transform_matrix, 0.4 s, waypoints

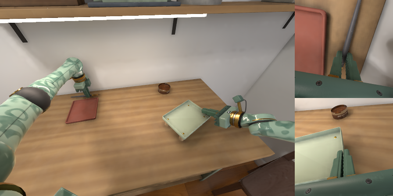R 620 -131 64, 50 73 -47, 82 -57 -1, 2. L 569 576 14, 3 2 -100, 89 45 4, 10. Base. Head 19 43. Camera 179 27 496, 69 24 -68, 32 -95 0
right matrix: 0.276 0.821 0.500 0.620 0.375 -0.571 0.730 -0.131 0.885 -0.014 -0.465 0.064; gripper: 0.002
left matrix: -0.455 0.890 0.029 0.569 0.891 0.454 0.022 0.576 0.006 0.036 -0.999 0.014; gripper: 0.010
base: 0.000 0.000 0.000
head: 0.331 0.752

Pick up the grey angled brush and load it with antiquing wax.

right matrix: 0.283 0.820 0.497 0.620 0.378 -0.572 0.728 -0.131 0.882 -0.018 -0.471 0.063; gripper: 0.000
left matrix: -0.412 0.909 0.060 0.557 0.911 0.412 0.015 0.554 -0.011 0.060 -0.998 0.076; gripper: 0.000
